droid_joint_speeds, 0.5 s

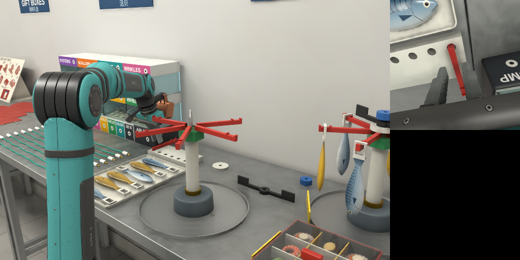R joints -56 8 95 -10 65 38, 491 576 68, 24 9 -97, -36 93 0, 24. Base. Camera 40 -677 528, 42 85 -31, 89 -45 -3

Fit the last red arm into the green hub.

[0.00, 0.01, 0.05, 0.00, -0.05, 0.01, 0.78, 0.000, 0.000, 0.000]
